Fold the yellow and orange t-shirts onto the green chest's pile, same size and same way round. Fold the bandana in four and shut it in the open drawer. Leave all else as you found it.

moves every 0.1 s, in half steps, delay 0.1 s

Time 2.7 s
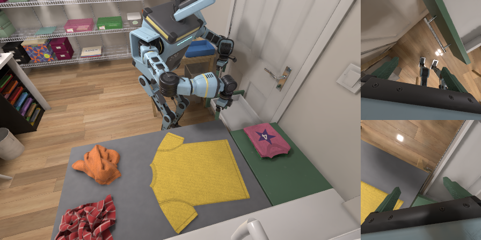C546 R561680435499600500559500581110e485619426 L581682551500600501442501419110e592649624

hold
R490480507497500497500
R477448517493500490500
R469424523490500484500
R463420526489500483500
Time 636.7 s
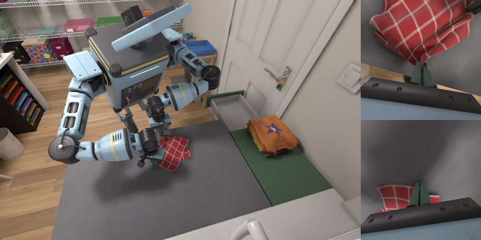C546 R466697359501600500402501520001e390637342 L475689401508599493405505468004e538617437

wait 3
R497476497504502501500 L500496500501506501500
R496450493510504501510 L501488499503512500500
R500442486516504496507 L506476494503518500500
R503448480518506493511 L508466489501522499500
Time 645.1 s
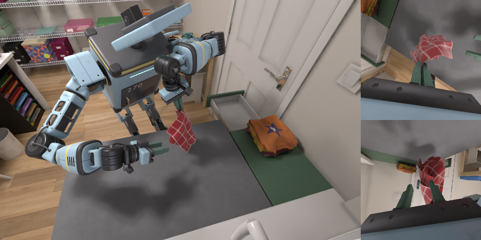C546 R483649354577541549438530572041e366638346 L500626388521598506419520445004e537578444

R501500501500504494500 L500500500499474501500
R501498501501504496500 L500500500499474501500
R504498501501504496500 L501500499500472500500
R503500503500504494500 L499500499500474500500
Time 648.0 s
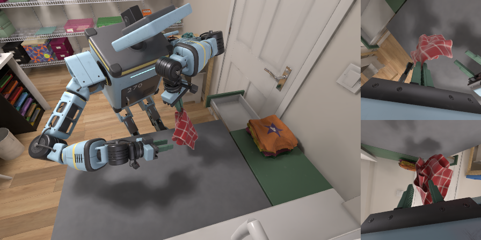C546 R488651359581536545443533575038e367641347 L500626388518598511440520422004e536577443

R530512524
R518508515
hold
hold
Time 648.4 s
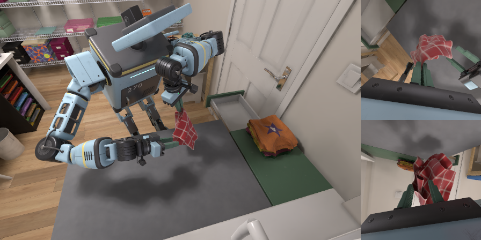C546 R493653364581536545443534575038e372643346 L500626388518598511440520422004e536577443

hold
hold
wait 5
R513506507
R527510513
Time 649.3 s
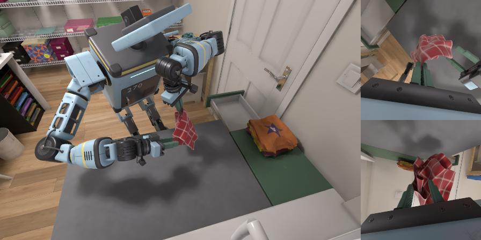C546 R493653364582537545443534575038e372643346 L500626388518598511440520422004e536577443

R533512515
R530510513
R517506508
R506502503
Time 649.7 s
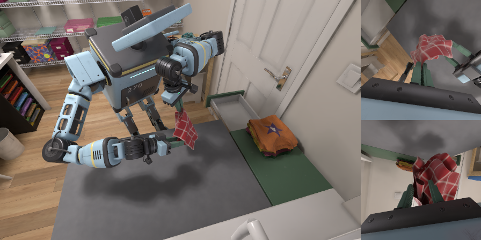C546 R500656367581536545443533575038e378645346 L500626388518598511440520422004e536577443

hold
R499500499500500500490
hold
R500500500
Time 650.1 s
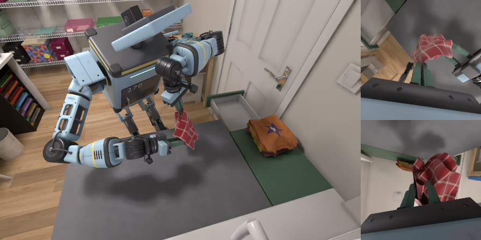C546 R500656367581536545443533575028e379645346 L500626388518598511440520422004e536577443

hold
R500500500500500500491
hold
R500500500500500500490
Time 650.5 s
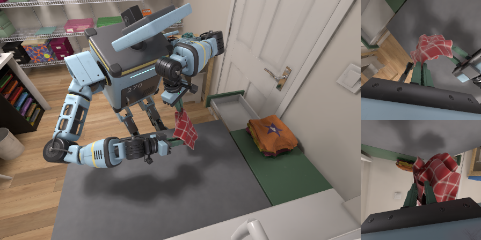C546 R500656367581536545443533575019e379645346 L500626388518598511440520422004e536577443

hold
hold
hold
R500500500500500500495
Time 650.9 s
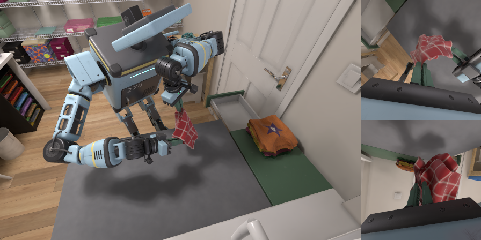C546 R500656367581537545443533575008e379645346 L500626388518598511440520422004e536577443

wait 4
R500500500500500500490
hold
hold
hold
R501498493493500504500 L504502501500510500500
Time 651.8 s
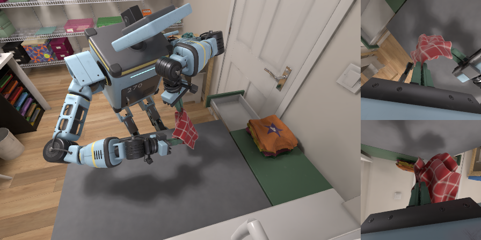C546 R500656367581537545443533575002e379645346 L500626388518598511440520422004e536577443

R503494486487498510500 L510504504501520499500
R506492483485498513500 L513504504501524499500
R506494486483498514500 L513506504500524497500e509498508
R504492487483498514500 L510506504500524497500e509498508
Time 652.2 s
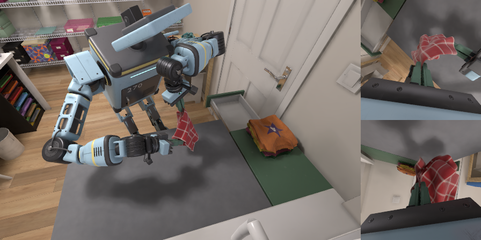C546 R501655364578546542440536571002e381641344 L502627389520597509430521432004e537578444

R503492486483498514500 L510504504501526499500e509498508
R503490486485498513500 L511504506501526499500
R503492489485498513500 L513506504501524499500
R503490489483498514500 L510506504501524499500
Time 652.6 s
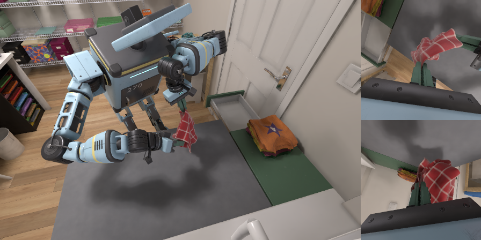C546 R501653361572558537435538566002e385636342 L504628390523597506419523446004e539577446

R501488487483498514500 L510506504501524499500
R500488489485498513500 L510504504500524497500
R499488490485498513500 L513504504500526497500
R500486492483498514500 L511506503501526499500
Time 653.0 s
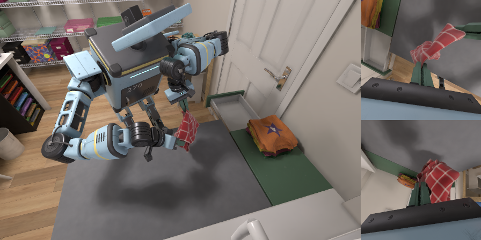C546 R502650359565569531430539560002e390630340 L506629391526597502411524462004e542579448

R501486493483498514500 L510506504501524499500
R500486494485498513500 L510506504501524499500
R500486494485498513500 L511504506501526499500
R500484494485498513500 L511504506501526499500
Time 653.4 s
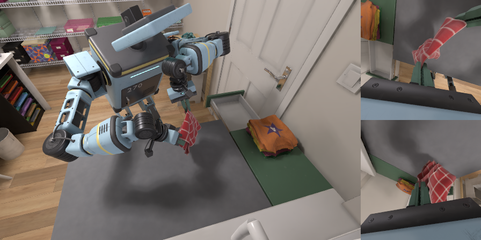C546 R502647357558579523426539555002e395624339 L509631391526596498406525479004e544580450

R500484497485498513500 L513506504500524497500
R499484496483498514500 L510506504500524497500
R499484496483498514500 L511504503501526499500e511500514
R497482497485498513500 L510504504501526499500e511500514
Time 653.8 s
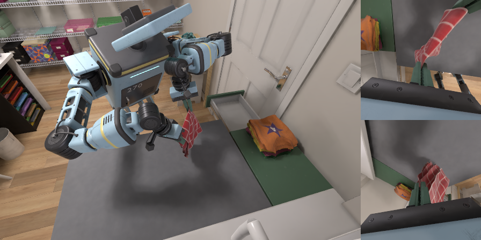C546 R501644356549586513421537549002e400619338 L511632392527596493404527498004e547581453

R497482497485498513500 L511506506501524499500e513502515
R499482499483498514500 L510506504501524499500
R499482501483498514500 L511506503501526499500
R499480501485498513500 L513504504501526499500
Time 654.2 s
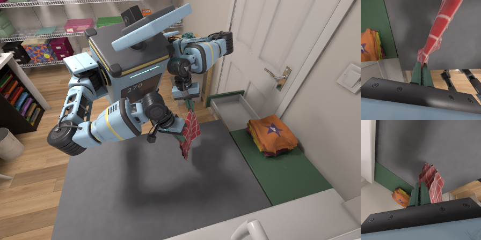C546 R501640356540592503417535543002e406613338 L514633393527596489405528516004e550582456

R499482501485498513500 L511506506500524497500
R500482503485498513500 L510506504500524497500
R500482506485498513500 L508506503501524499500
R499488504 L507502501
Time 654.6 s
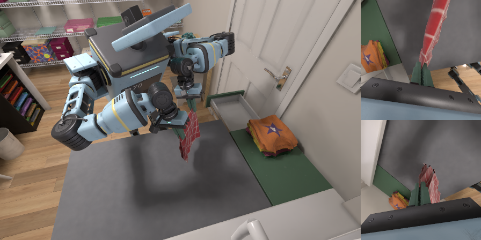C546 R501636356531595493413531538002e412607340 L516634394526595485410530533004e553584459

L504500501500504500500
hold
hold
hold
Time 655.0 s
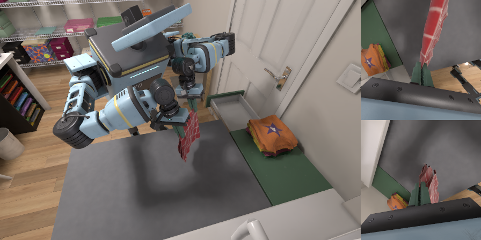C546 R501635356529595490412531537002e414604340 L517634394525595484412530537004e554584460

R500500500499500501500
hold
hold
hold
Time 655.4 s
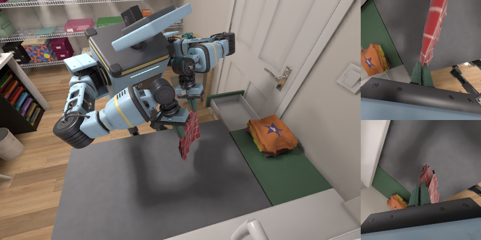C546 R501635356529595490412530537002e414604340 L517634394525595484412530536004e554584460

hold
hold
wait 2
B500501501
B501503505
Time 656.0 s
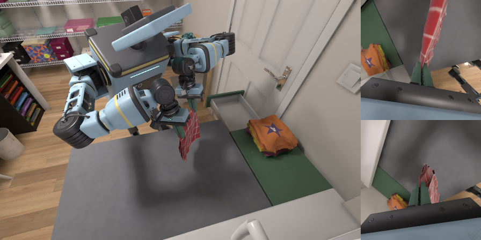C546 R501635356529595490412530537002e414604340 L517634394525595484412530536004e554584460

L500500500 B503508513
B505514523
B507519532
R506500503 B509524540
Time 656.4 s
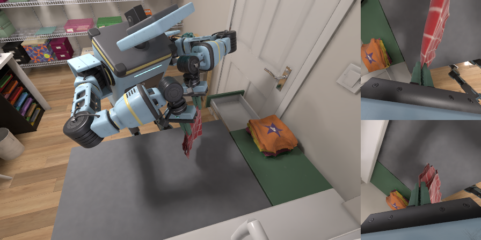C546 R510635362529595491410530533002e422604341 L524634400526595485410530532004e557584466

B510528546
B510532552
B511535557
B512536560
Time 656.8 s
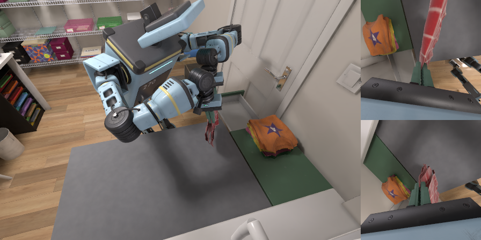C546 R542635383530595496406530517002e461604349 L550634424528595490406530517004e572584496

B512537562
B512537562
B512536560
B511534557
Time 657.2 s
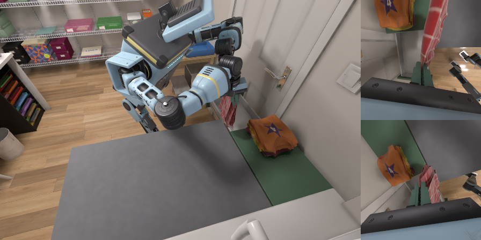C546 R572635413530595502405530500002e499604365 L572634454529595495404529499004e581584530

B510532553
B509528547
B508524540
B507519531
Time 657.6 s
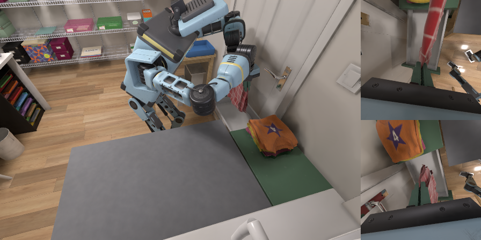C546 R590635438530595506405530487002e521604378 L584634478530595499405529487004e583584551

B505514523
B503508514
hold
hold
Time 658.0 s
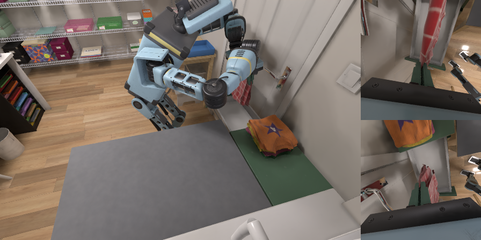C546 R597635450529595507406530481002e534604388 L589635490530595501406529481004e583584565

B500500500
hold
hold
hold
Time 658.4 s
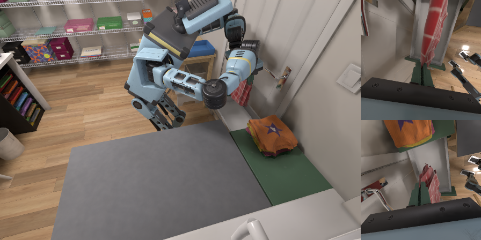C546 R597635450529595507406530481002e534604388 L589634490530595501406530481004e583584565

hold
hold
hold
hold
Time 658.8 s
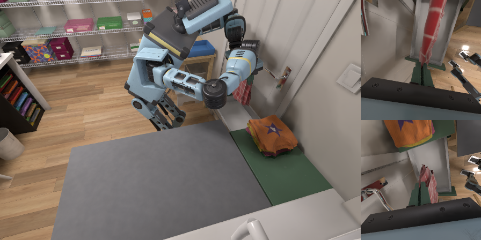C546 R597635449529595508406530481002e534604388 L589634490530595501406530481004e583584565

hold
hold
hold
hold
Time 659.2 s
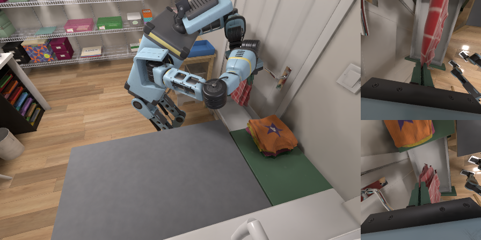C546 R597635449529595508406530481002e534604388 L589634490530595501406530481004e583584565

hold
hold
hold
hold
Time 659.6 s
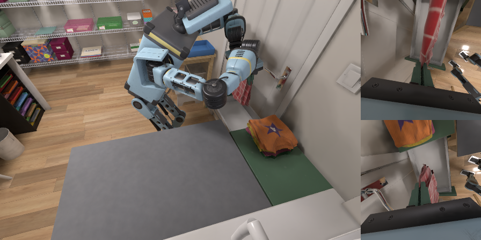C546 R597635449529595508406530481002e534604388 L589634490530595501406530481004e583584565

hold
hold
hold
hold
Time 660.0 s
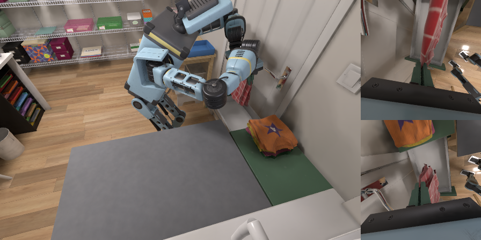C546 R597635449529595508406530481002e534604388 L589634490530595501406530481004e583584565

hold
hold
hold
hold
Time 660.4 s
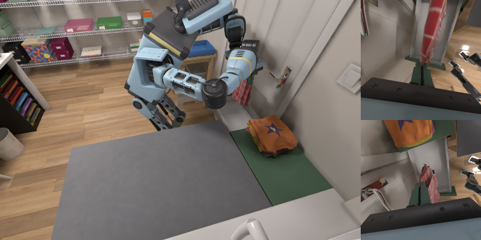C546 R597635449529595508406530481002e534604388 L589634490530595501406530481004e583584565

hold
hold
hold
hold
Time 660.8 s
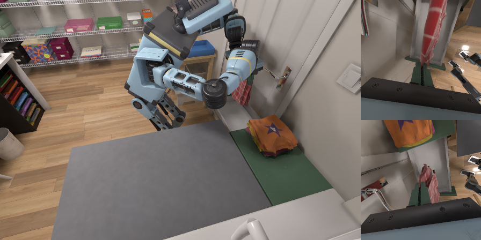C546 R597635449529595508406530481002e534604388 L589634490530595501406530481004e583584565

hold
hold
hold
hold
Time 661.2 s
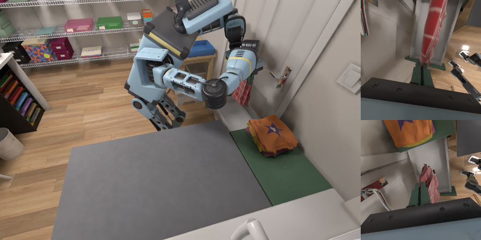C546 R597635449529595508406530481002e534604388 L589634490530595501406530481004e583584565

hold
R507522504500500497500 L504522504500498497500
R511542508501498493500 L510542507501498493500
R517554511503496492500 L513552510503498492500
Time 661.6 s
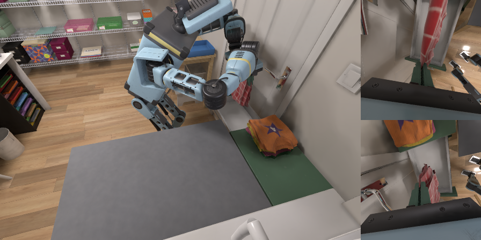C546 R598639450531595508407532481002e534607388 L590639491532595502407532481004e584586565

R518550510503498492500 L516550510503498492500
R520550511501498493500 L517550511500498492500
R521548513501498493500 L517550511500498492500
R523548514503498492500 L518548513501498490500
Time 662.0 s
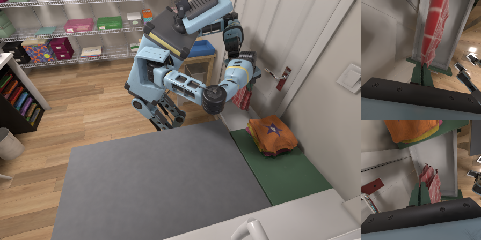C546 R602649452536593510409537480002e534612388 L593648492537593503409537480004e585590566

R524546513501498490500 L521546513503498492500e503514500
R526544514501498490500 L523544514503498492500
R527544515503498492500 L524544515501498493500
R530544515501498493500 L527546515501498493500
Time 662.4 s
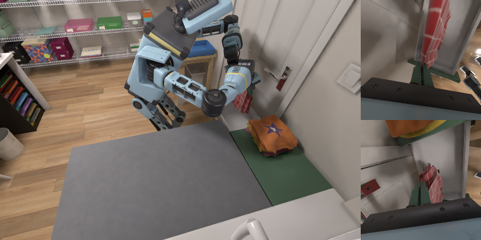C546 R607659455541590512412543480002e535618390 L597658495543590505412543480004e585594567

R531542514501498493500 L530542515501498493500
R533540515503498492500 L531540517501498493500
R535538515503498492500e510518518 L534538517500498492500
R538536515501500493500e513514524 L537536514501500493500
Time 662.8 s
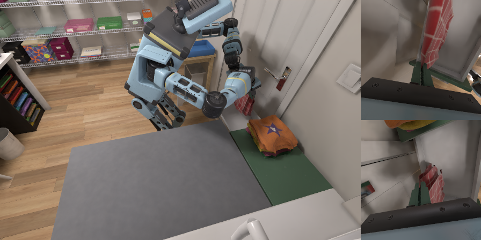C546 R615669459546587514415548479002e537625394 L605669499548587507415549479004e586601569

R542532514501500493500 L541532513501500493500
R544526513 L545524511501500493500
R545526511501500496500 L547526512500500494500
R545526511501500493500 L545526511500500494500
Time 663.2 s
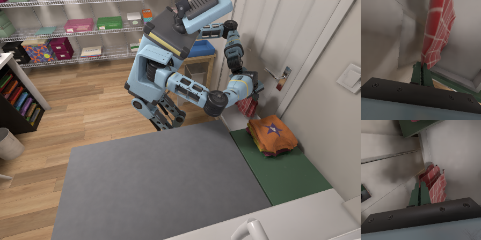C546 R623675462549586515417551479002e540627399 L613674502552585508417552480004e586604570

R540532508501500493500 L540532508500500494500e501512496
R520538503 L520540503
R496546499499500501500 L494544497500500503500
R475542494499500507500 L473542493499500507500
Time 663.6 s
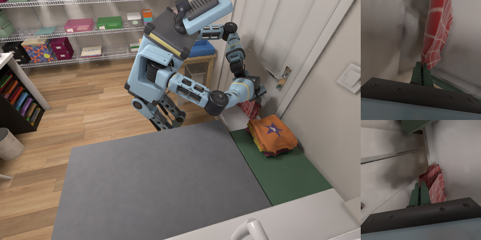C546 R629683463552584515418554480002e542631405 L619682503553584508418554480004e586607571

R460536492497500511500e489506486 L459534490497500511500
R453532488496500513500e487502482 L453532488496500513500
R453532488497500514500 L453532488497500514500
R453538488496500516500 L453536490496500516500
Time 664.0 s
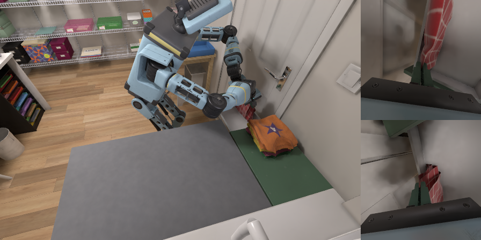C546 R621690461545588513414547479002e540634402 L611690501546588506414547479004e586612569

R458538489496500516500 L456536490496498516500
R459538490496500516500 L459538490496498516500
R459540490496500516500 L459540490496500516500
R459540490496500516500 L459540490496500516500
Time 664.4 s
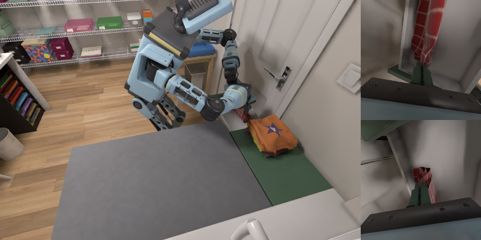C546 R612698459535593510409536478002e537636400 L602698499536593504410536477004e586617568

R459542490497500517500 L459542490496500516500
R462542490497500517500 L460540489496500516500e497522492
R462542490496500516500 L460542489496500516500
R462542490496500516500 L462542490497500517500
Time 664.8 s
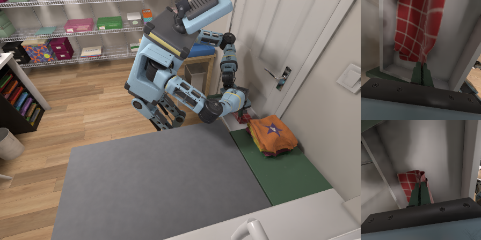C546 R603707456523597508406524477002e536639399 L593707496525597501406525476004e585623567

R462544490496500518500 L462542493496500518500
R462542490496500518500 L460540492496500518500
R460542492494500520500e499508507 L462540490494500520500
R459540490494500520500 L460540489494500520500
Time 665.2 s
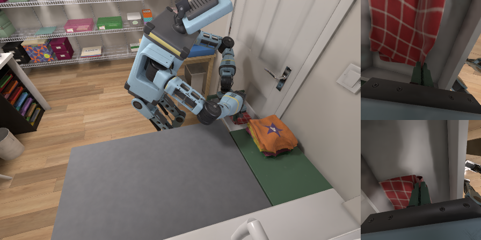C546 R594717454511599505404511476002e534643400 L585716495512599498404511476004e584629566

R463536492496500518500 L462536490494500520500
R476524496497500511500 L475524494
R492508497 L490512499499500504500
hold
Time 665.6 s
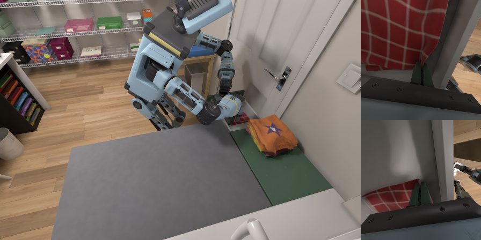C546 R588723453500600502403501476002e534645401 L578722493502600495403501476004e582635565

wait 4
R501502499
hold
hold
hold
R500500500500498503510 L499502501501500501510
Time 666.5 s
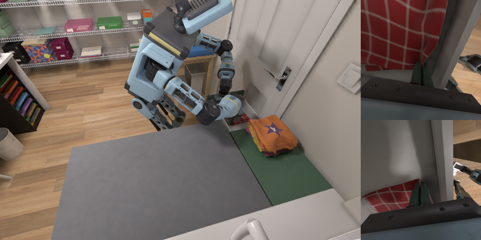C546 R588723453500600502403501476002e534645401 L578721493502600495403500476004e582635565

R500498500500498503517 L499500501501500501516
R500496500 L499498501
R497494500 L501494501
R494494500 L500494500
